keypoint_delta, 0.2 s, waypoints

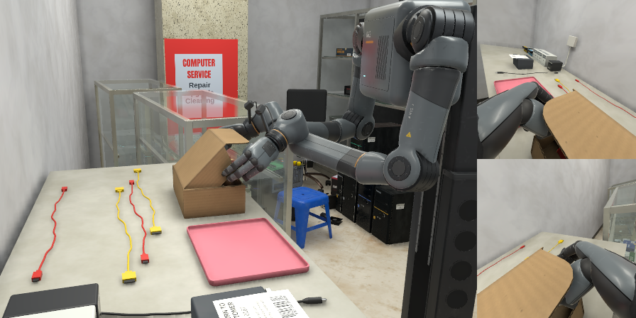R -87 309 1278, -59 64 -49, -64 0 77, 46, tips 17 15 124, 26 78 125, 6 78 125, -13 40 66. L -23 308 1056, -77 64 8, 10 1 99, 0, tips 17 -38 123, 24 -55 125, 6 -52 124, -14 -43 57. Base. Camera 419, 0 25 97, 100 0 0

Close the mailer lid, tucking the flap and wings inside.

R499499500505502497499502504t500500500i500501500m500500500r500500500 L499501501501501501501502501t502482492i499512495m500505497r500500500 B500500500
